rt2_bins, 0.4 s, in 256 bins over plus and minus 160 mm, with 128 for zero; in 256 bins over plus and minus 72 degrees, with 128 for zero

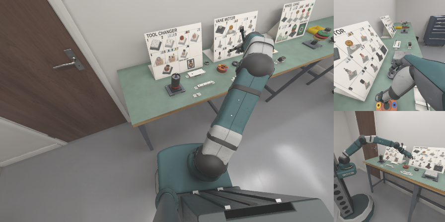R 746 -397 1015, 63 23 -74, 20 -97 -13, 52, tips 15 1 124, 16 92 125, 6 44 74. Base. Camera 8 166 1483, 52 -5 -85, -10 -99 0

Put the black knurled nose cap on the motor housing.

0 151 69 85 121 115 122 118 128 128 128 128 128 128 128 128 128 128 128 128
